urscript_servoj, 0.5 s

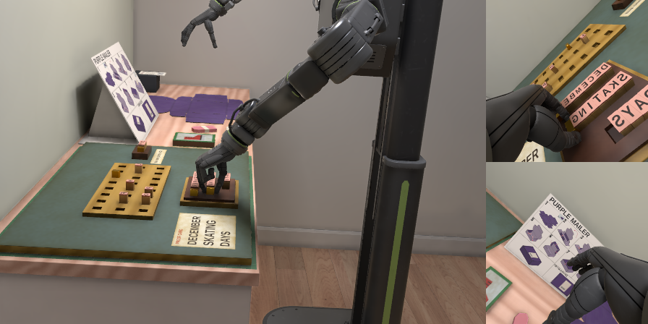R joints -15 133 -7 121 78 -21 60, 475 -352 1100, 0 0 -100, 100 0 0, 81, tips 13 -10 103, 18 89 104, 3 90 105, -11 90 102, -24 88 86. L joints 67 75 -115 121 10 -43 88, 401 302 849, -1 0 -100, -100 3 1, 9, tips 13 -23 105, 13 -51 106, 6 -38 52, -9 -36 47, -18 -35 43. Torso joints 799. Base. Camera 359 1654 1343, -2 -95 -30, -100 0 6
servoj([-0.2646, 2.3232, -0.1151, 2.1180, 1.3578, -0.3708, 1.0408]) # right
rq_move(0) # right
set_thumb([0.013, -0.010, 0.103]) # right
set_index([0.018, 0.089, 0.104]) # right
set_middle([0.003, 0.090, 0.105]) # right
set_ring([-0.011, 0.090, 0.102]) # right
set_little([-0.024, 0.088, 0.086]) # right
servoj([1.1779, 1.3047, -2.0066, 2.1041, 0.1701, -0.7518, 1.5416]) # left
rq_move(227) # left
set_thumb([0.013, -0.023, 0.105]) # left
set_index([0.013, -0.051, 0.106]) # left
set_middle([0.006, -0.038, 0.052]) # left
set_ring([-0.009, -0.036, 0.047]) # left
set_little([-0.018, -0.035, 0.043]) # left
set_torso([0.799])
set_base([0.000, 0.000, 0.0000])

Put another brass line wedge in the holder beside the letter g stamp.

servoj([1.1771, 1.3032, -2.0071, 2.1017, 0.1703, -0.7513, 1.5421]) # left
rq_move(212) # left
set_thumb([0.013, -0.021, 0.105]) # left
set_index([0.012, -0.056, 0.105]) # left
set_middle([0.006, -0.038, 0.053]) # left
set_ring([-0.009, -0.035, 0.048]) # left
set_little([-0.018, -0.034, 0.044]) # left
set_base([0.000, 0.000, -0.0001])
